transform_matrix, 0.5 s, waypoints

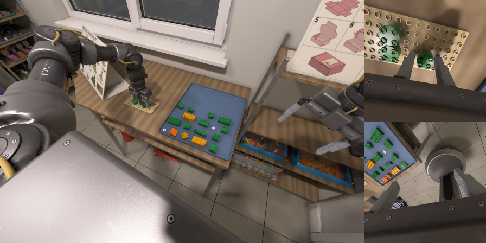R 468 -130 286, -5 21 -98, -32 -93 -18, 110. L 510 522 25, 0 0 -100, 8 -100 0, 40. Camera 115 39 620, 53 31 -79, 51 -86 0
right matrix: 0.945 -0.323 -0.050 0.468 -0.306 -0.928 0.211 -0.130 -0.114 -0.184 -0.976 0.286; gripper: 0.110
left matrix: 0.997 0.080 0.005 0.510 0.080 -0.997 0.003 0.522 0.005 -0.003 -1.000 0.025; gripper: 0.040

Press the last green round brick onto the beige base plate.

right matrix: 0.945 -0.322 -0.049 0.468 -0.305 -0.928 0.211 -0.131 -0.114 -0.185 -0.976 0.286
left matrix: 0.997 0.080 0.005 0.514 0.080 -0.997 0.003 0.507 0.005 -0.002 -1.000 0.054
